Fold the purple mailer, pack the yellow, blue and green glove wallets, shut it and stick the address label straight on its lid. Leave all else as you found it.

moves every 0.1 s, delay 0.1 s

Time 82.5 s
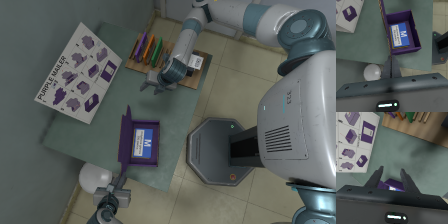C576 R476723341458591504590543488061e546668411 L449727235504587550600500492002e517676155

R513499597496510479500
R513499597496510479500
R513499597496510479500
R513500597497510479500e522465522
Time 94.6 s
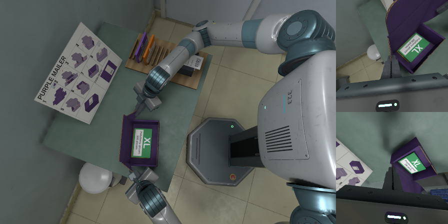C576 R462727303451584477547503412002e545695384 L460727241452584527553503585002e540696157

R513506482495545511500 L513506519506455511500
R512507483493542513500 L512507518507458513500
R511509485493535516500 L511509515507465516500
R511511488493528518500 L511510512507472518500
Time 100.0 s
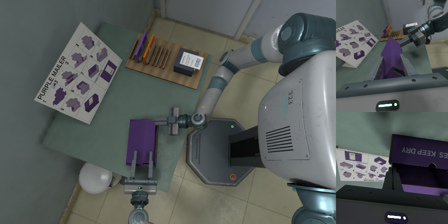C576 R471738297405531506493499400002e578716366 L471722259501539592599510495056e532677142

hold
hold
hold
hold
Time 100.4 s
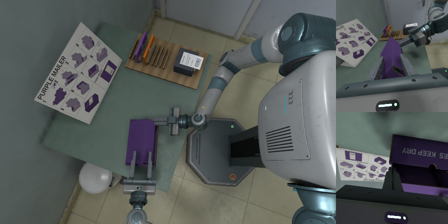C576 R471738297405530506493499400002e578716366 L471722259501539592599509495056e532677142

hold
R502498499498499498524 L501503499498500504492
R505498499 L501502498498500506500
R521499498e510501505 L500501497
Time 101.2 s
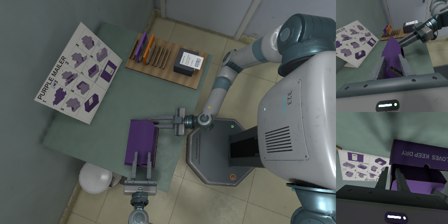C576 R483738296406532506494499400026e588717368 L471724258497539592598519495047e535678140

R557496538520489505500e533476557 L512518500500500520500
R555493552527485507500e529462575 L511519501500500521500
R555492558530483507500e526452579 L511520501500500520500
R555492559531483507500e525445577 L510519501500499516500
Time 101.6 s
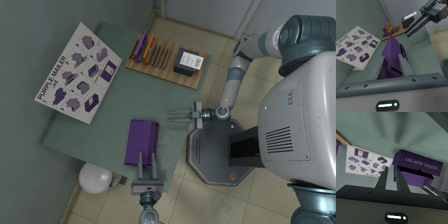C576 R503737307404528500506521402026e599706389 L475730258488537592591541495047e544684139

R555492558532483508500e523440572 L508517500500499510500
R555492558532483508500e520436566 L507513500500500499500
R555492558531483508500e517432561 L505509500500500489500
R552492560530483507500e512429555 L504506500499500480500
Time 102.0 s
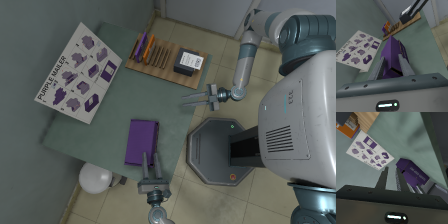C576 R522734326403523490522555420026e607685413 L478735258485535592587549496046e547687140

R548491562528484507500e508427549 L503505500499500477500
R545491565527485507500e504427542 L503505500499500475500
R542491567525486507500 L503507500499500475500
R542491568525487506500 L502507500499500475500
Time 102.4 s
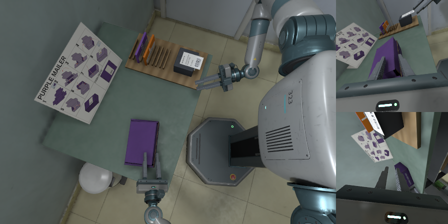C576 R539732347405521479530580447026e610660428 L479737258494539592597525495046e541684141

R541491568524487506500 L501510500499500475500
R541490567525487506500 L500513500499500475500
R538491564523487506500 L499515499499500476500
R527493545516491504500 L500511499499500483500
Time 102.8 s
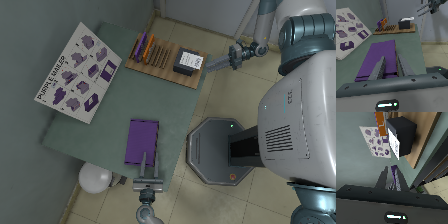C576 R553729370408523470531593478026e609639435 L479740258506540591600495495046e535684146

R514496524
R505498506503499501500 L501506498499500497503
L502506498499500499503
hold
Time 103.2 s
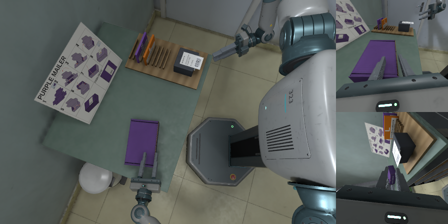C576 R559728379409524467529595490026e608635436 L478741258511539592599485495048e533684147

hold
hold
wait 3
R500500499
hold
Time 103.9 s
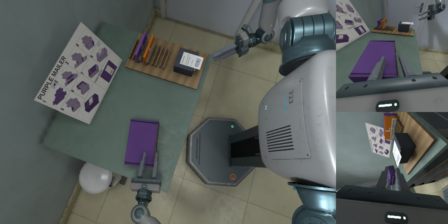C576 R559728379409524467529595490026e608635436 L478741258511538592599485495048e533684147

hold
hold
R491514498503500509500
R483528497506499518500
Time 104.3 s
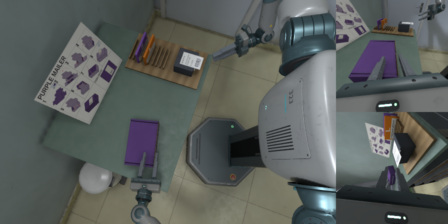C576 R558729379408523467528596490026e608637436 L478741258511538592599485495048e533684147

R475533496506499521500
R472526496505500517500
R470515497
R470507497
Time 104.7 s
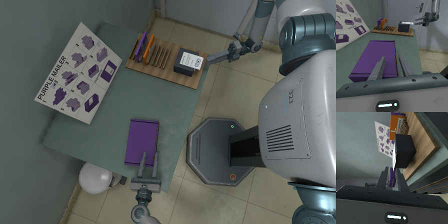C576 R549738378406506467507600497026e610655430 L478741258511539592599485495048e533684147

R479502498501500501500
R489500498501500500500
hold
hold
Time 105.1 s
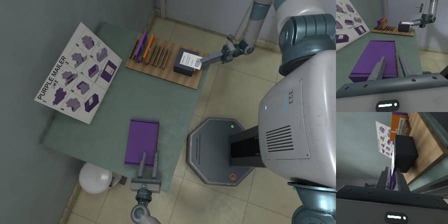C576 R544739378406505467506600498026e609656430 L478741258511538592599485495048e533684147

hold
R501499499500500500474
hold
hold
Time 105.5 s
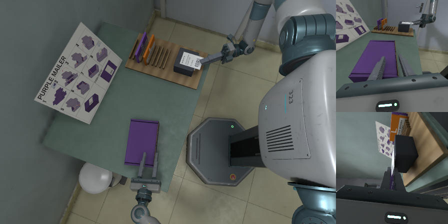C576 R544739378406505467506600498000e609656430 L478741258511538592599485495048e533684147

hold
hold
hold
R502491499500500499500
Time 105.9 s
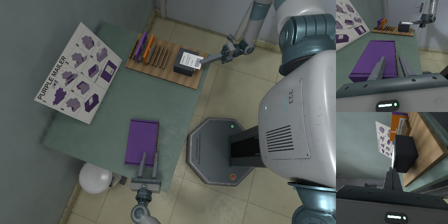C576 R544739378406505467506600498000e609656430 L478741258511538592599485495048e533684147

R504476498499500497500
R504461493
R501450486499499497500
R488456471500498499500
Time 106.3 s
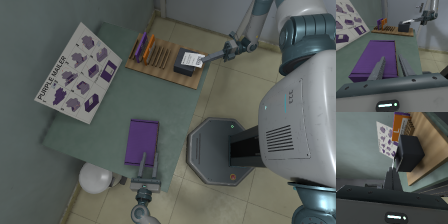C576 R544729376406508468510599497000e608647433 L478741258511538592599485495048e533684147

R470472454500496499500
R456488439500494500500
R449497432499493500500e488532491
R447500430499493500500e485541487
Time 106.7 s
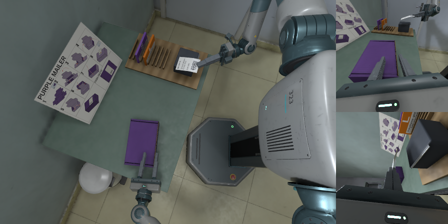C576 R532722359408509463511599497000e606648433 L478741258511538592599485495048e533684147

R447501430500494499500e482545484
R446502430500494499500
R446502429500494499500
R446502429500493499500 L500502499
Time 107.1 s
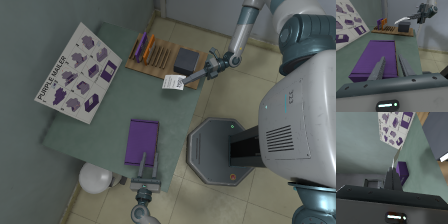C576 R513723337410509457511599497000e599664427 L478741258511538592599485495048e533684147

R446502429500493499500 L499495499498500498500
R446502430500493499500e461550465 L494489500498500496500
R446502430500494499500e455547461 L486485501498501494500
R450502430500494499500e452543458 L480485503499501492500
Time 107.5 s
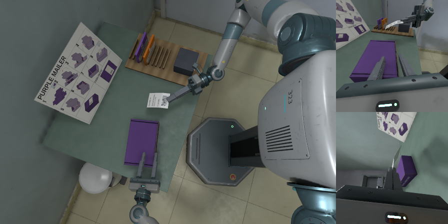C576 R494724314414510450512599498000e587682416 L476739258512540591598482495049e531682147

R457504432500495498500e453539455 L477487505499502491500
R467507435501496499500e458535455 L476489505499502491500
R480510439e466533455 L476489505499502491500
R490512441e474531454 L476490505500502491500
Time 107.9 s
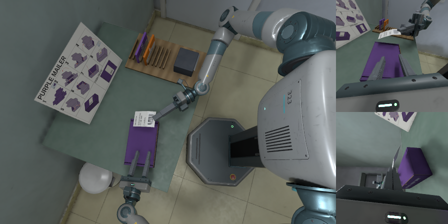C576 R480726292416510446513599499000e573694401 L468735260519539590595471493049e522680154

R496513443e480530453 L476490505500501491500
R498511453e485523461 L480491504500501493500
R500506471 L488494503
hold
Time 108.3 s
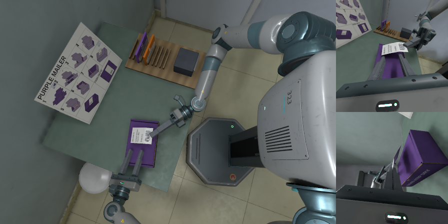C576 R478730275417511446513599499000e567703388 L461732262523537590592463491049e515679161

hold
L501499501499500500500
hold
hold
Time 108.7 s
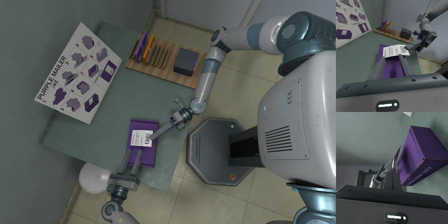C576 R479730275417511446513599499000e567703388 L461732262524538590592462492049e515679161

hold
hold
R501500501 L501499500
R501500502 L501500499
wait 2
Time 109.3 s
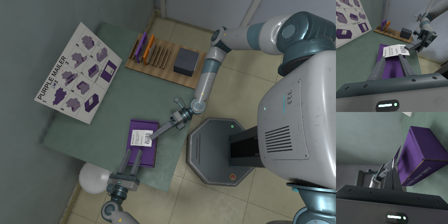C576 R478730275417511446513599499000e567703388 L461732262524538589592462492049e515679161

hold
hold
R501507500
R502516499500501500500 L501499503
R502523498 L502500517
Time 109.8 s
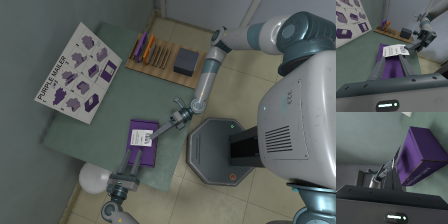C576 R478732275417511446514599499000e568704387 L460732262524538590592462492049e515679161

R502522498 L503501532500501500500
R501516499 L504503540
L504506538
L503510527
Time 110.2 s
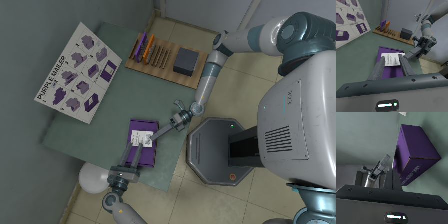C576 R478738275416511447513599499000e570706384 L461733273525538589592462491049e512681167

L503513517
L502514509
L502514505
L501510503
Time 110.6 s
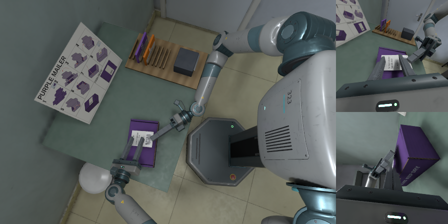C576 R478738275416511447514599499000e570706384 L462738277525538589592462491048e512683172

hold
hold
hold
R502499499499500500513
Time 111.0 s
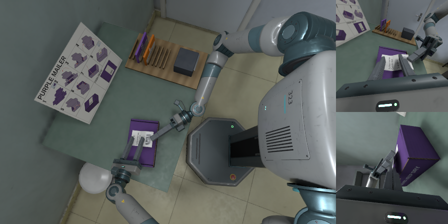C576 R478739275416511447514599499000e570706384 L462738277524537590592463490048e512684173

hold
hold
hold
R501499501
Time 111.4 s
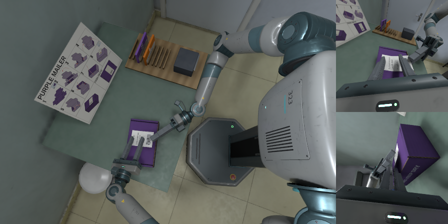C576 R479738274416511447514599498013e570706384 L462738277524537590592463490048e512684173

R509499503
R518500505
R525500507 L502504501
R526500507e513497510 L502504501499500501500
R519499505e508497508 L503506501499500507500
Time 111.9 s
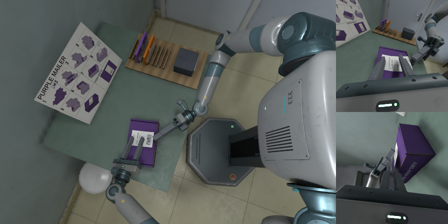C576 R484738276416511447514599498013e575706386 L462738277524537590592463490048e512684173

L504508501500500514500
L505509500500500520500
L505509500501500522500
L505510499500500523500
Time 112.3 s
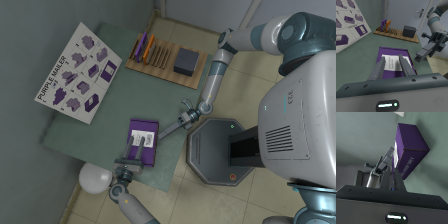C576 R488739277416511447514599498013e576706387 L463740278518539590597479490048e516686169

L505508499500500522500
L506501499500500515500
L508494498499500508500
L515493498
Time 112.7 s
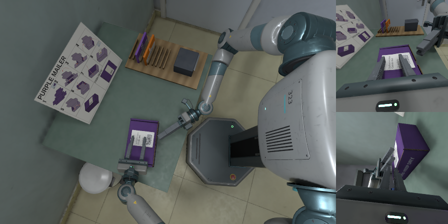C576 R488739277416511447514599498013e576706387 L464741278509540591599502490049e521687164

L521495498
L520504498
L514510499
L506510500
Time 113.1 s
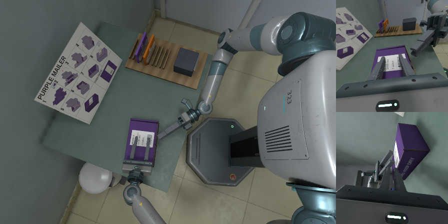C576 R488738277416511447514599498013e576706387 L469740277508541591599503490049e524687160

hold
hold
hold
R513491521505496498540 L500486485499500500540e503494488
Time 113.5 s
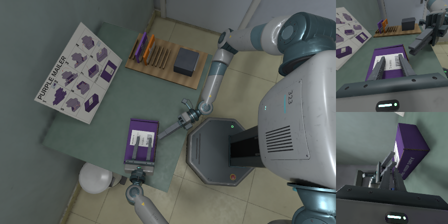C576 R488739277416511447514599498013e576706387 L470741277508540591599503490049e524688161

R526482542509492496540 L499468470499500500540e505483473
R536474560513490495540 L497457450500500500536
R539473560512489495537 L497459438
R528480542509492496500 L497466429
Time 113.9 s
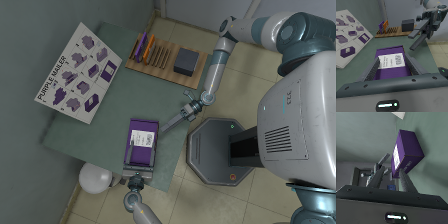C576 R496733290421520442518598510077e579690407 L469733266508541591599503490090e527681150

R515489522 L496469429
R505496505 L497478449
R501499500
L500496492
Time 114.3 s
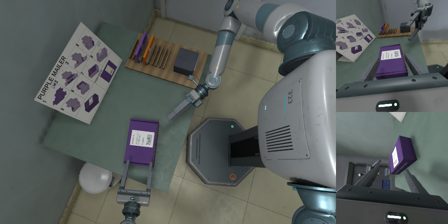C576 R502729298425526439521596517090e580683414 L467723245508541591599503490090e531674139

L501499500
hold
hold
hold
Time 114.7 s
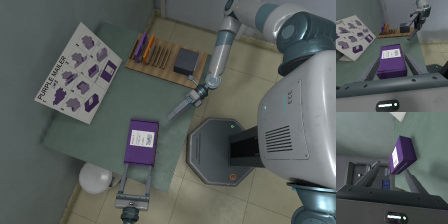C576 R502729298425526439520597516090e580683414 L467723245508540591599503490090e531674139

hold
hold
hold
hold
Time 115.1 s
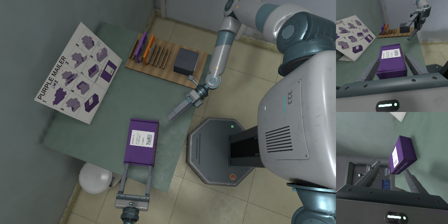C576 R502729298425526439520597516090e580683414 L467723244508540591599503490090e531674139

hold
hold
hold
hold
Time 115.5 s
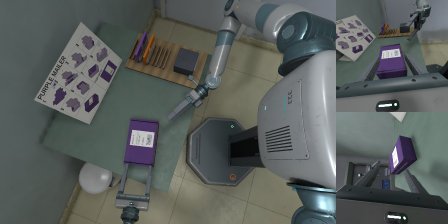C576 R502729298425526439520597516090e580683414 L467723244508540591599503490090e531674139

hold
hold
hold
hold
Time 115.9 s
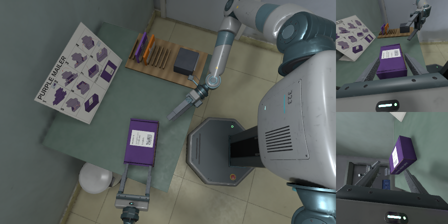C576 R502729298425526439520597516090e580683414 L467723244508540591599503490090e531674139

done
